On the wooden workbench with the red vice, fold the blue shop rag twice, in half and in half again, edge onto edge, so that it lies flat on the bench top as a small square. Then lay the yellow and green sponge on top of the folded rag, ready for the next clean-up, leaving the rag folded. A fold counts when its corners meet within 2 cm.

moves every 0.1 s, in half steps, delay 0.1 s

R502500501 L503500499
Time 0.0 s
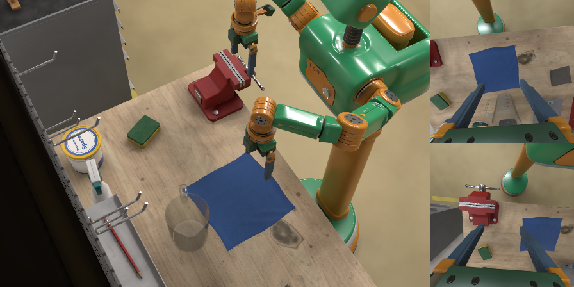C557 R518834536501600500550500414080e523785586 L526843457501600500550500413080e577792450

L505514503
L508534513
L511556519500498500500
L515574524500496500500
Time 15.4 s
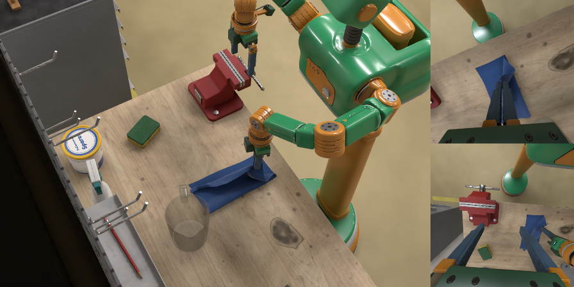C557 R518834536501600500550500414080e523785586 L529883480500600500523500403002e568803452

L503510540500484500500
L506522554500476500500
L505536558502470501500
L505544548502472501500
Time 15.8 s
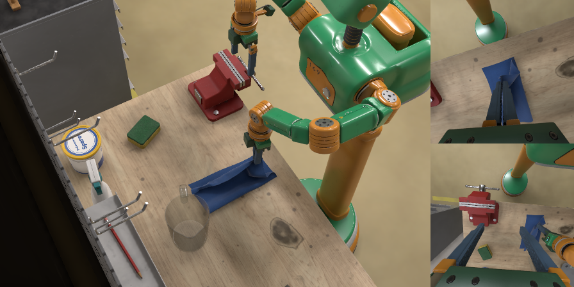C557 R518834536501600500550500414080e523785586 L529886487500600499534499406002e564804456

L504548534503480499500
L504542517
L503532507
L503518502
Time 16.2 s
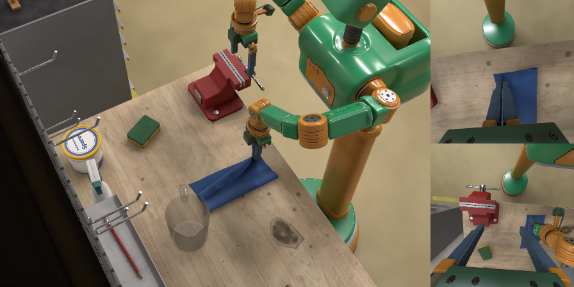C557 R518835536501600500550500414080e523785586 L530896495501600500547500412002e559810462

L504504500499500502524
hold
hold
L501500498
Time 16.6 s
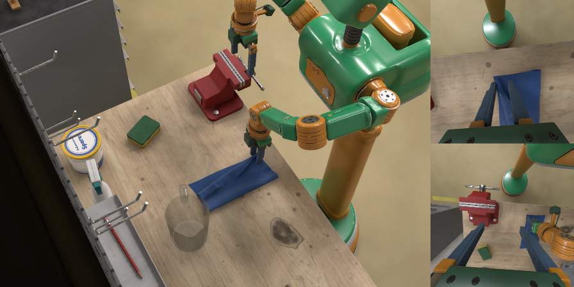C557 R518835536501600500550500414080e523785586 L530898495500600500547500412026e559811462

hold
hold
L502500501
L500500512
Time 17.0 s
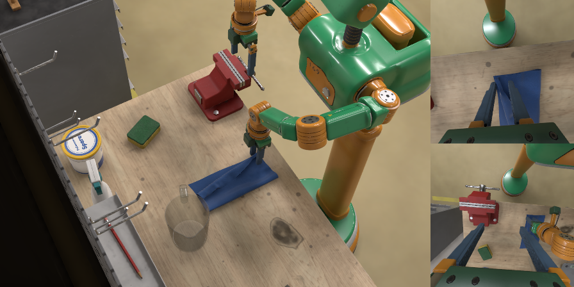C557 R518835536501600500550500414080e523785586 L530898495500600500547500412026e559811462

L496500521
L494502524
L494504524
L494506524
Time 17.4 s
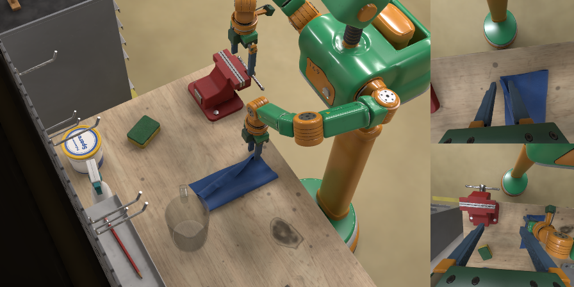C557 R518835536501600500550500414080e523785586 L528898500500600499547499412026e557812465

L494506520e491506521
L498508511e495502516
L501504503502500501510
L504482498502502501500
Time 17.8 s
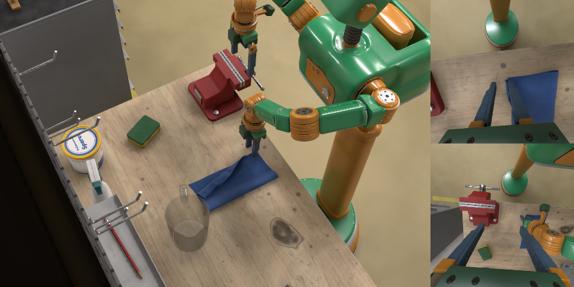C557 R518835536501600500550500414080e523785586 L527900503500600499547499412026e555813470

L505464496500508500500
L508460491500528500500
L514466485500550500500
L516476482500560500500
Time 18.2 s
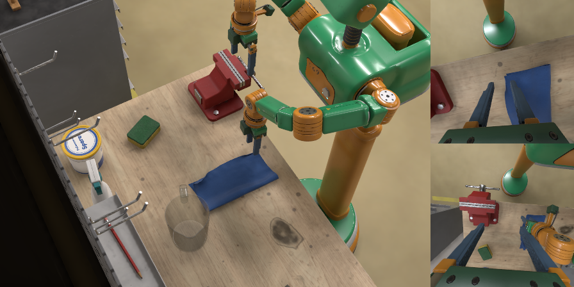C557 R518835536501600500550499414080e523785586 L527893502500600500534500406036e557810467

L516486479500560500500
L516492479500560500500
L516496479498560499500e511492483
L517498480498558499500
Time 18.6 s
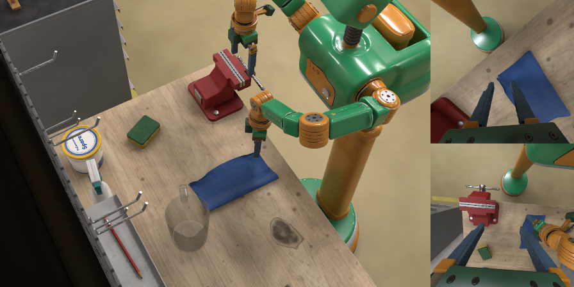C557 R518834536501600500550500414080e523785586 L530890498500600501489501401036e560808461

L516498479499558502500
L516500479499560502500
L517502478498560499500
L520504477498560499500
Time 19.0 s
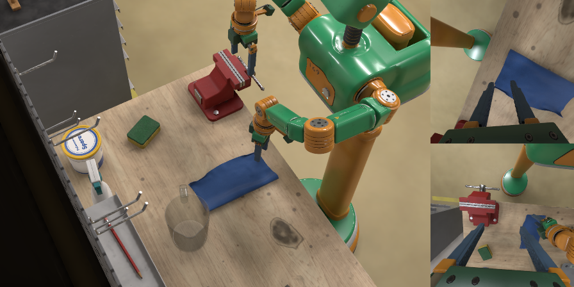C557 R518835536501600500550499414080e523785586 L533890493500600501447500415036e562807457

L518506476498560499500
L516514479498556499500
L513520484499548502500e505506492
L509514494499528502500
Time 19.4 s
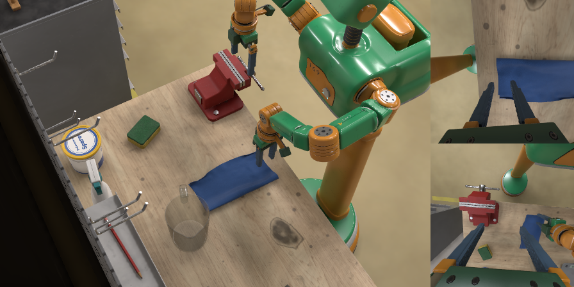C557 R518834536501600500550500414080e523785586 L537892489500600500416501446036e565809453

L504504498
hold
hold
L502516504
L503530507
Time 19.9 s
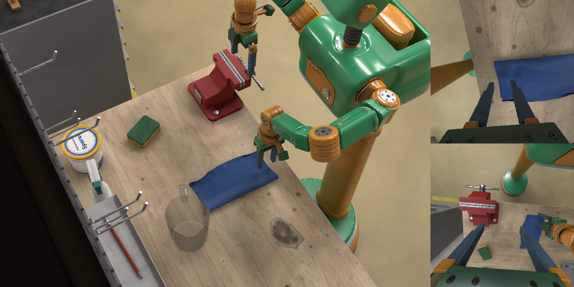C557 R518835536501600500550500414080e523785586 L537893488500600500412500452036e566809453

L503534507500500500500
L502530504500500500491
L503518499
L501506498500500500483
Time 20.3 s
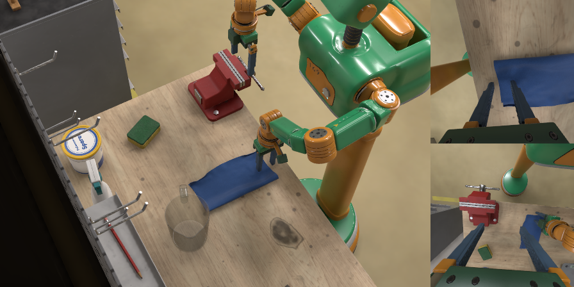C557 R518835536501600500550500414080e523785586 L537900489500600500412500452035e564813454

hold
L503506499501500498491
L501506498
L501506498501500498495
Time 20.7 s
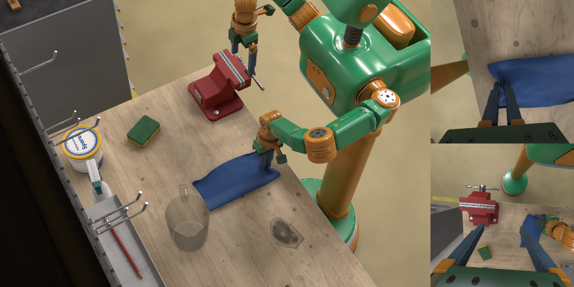C557 R518834536501600500550500414080e523785586 L537900489500600499412499452010e563814454

L501506498500500500495
hold
L499506497
L498506496
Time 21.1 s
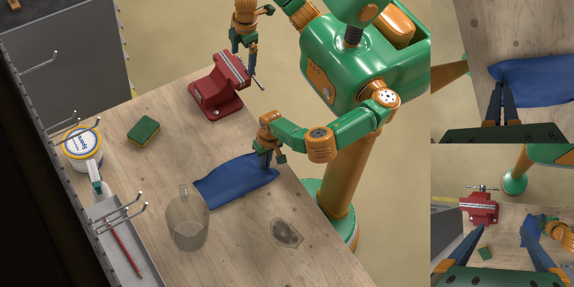C557 R518834536501600500550500414080e523785586 L536900489500600500412500452004e563814454

L499502494501500498490
L500496496
L499482497501500503500
L498466496500500504500
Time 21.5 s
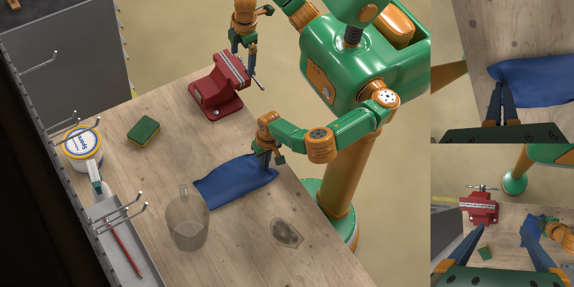C557 R518835536501600500550500414080e523785586 L536899488501600500412501452003e564814454

L488454492500500504500
L482452488500500507500
L476458485
L476468485500500504500
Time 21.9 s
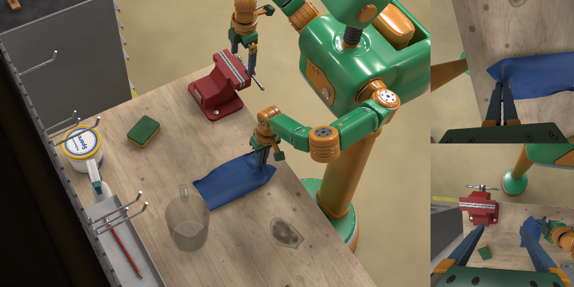C557 R518834536501600500550500414080e523785586 L533891487496600500412497452003e566809452

L485484490
hold
hold
hold
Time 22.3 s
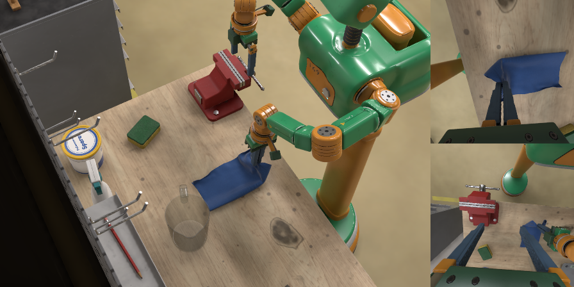C557 R518835536501600500550500414080e523785586 L529887485495600500412495452003e567807452

hold
hold
hold
L485488490501500503500
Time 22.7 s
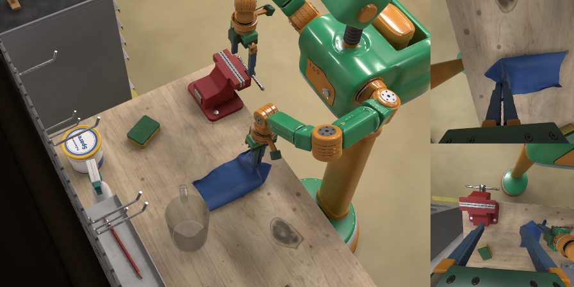C557 R518834536501600500550500414080e523785586 L529887485494600500412495452003e567807452

L466476478500500504500
L450474467500500507500e497494505
L438480463501500510500
L432490458499500513500
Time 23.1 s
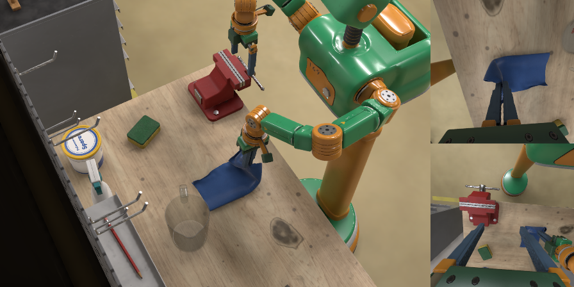C557 R518834536501600500550500414080e523785586 L520882479491600500412492452003e566806452

L430502457499500513500
L432516458499500513500
L435530460499500513500
L448544466497500512500
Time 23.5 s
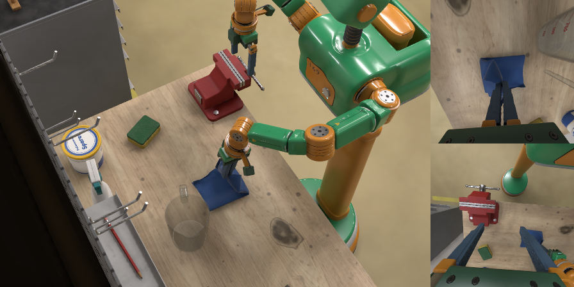C557 R518834536501600500550500414080e523785586 L505884471483599500413485453003e563811455

L462552473499498509500
L478548483498498506500
L490538493
L498522499
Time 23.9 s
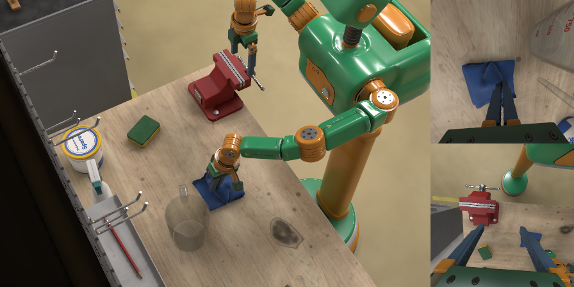C557 R518835536501600500550500414080e523785586 L497894466478598500414481452003e559821460

L503508499499500502523
hold
hold
hold
